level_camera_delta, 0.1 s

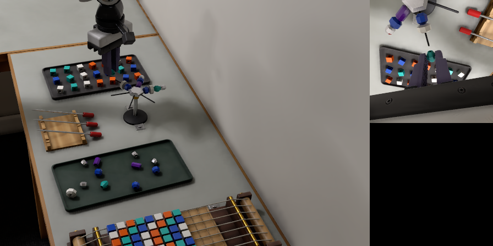R -131 814 1193, 0 100 0, -64 1 -77, 15. Base. Camera 930, 5 64 77, 100 -7 0

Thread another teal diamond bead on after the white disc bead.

R498516503500500500486 B500500500
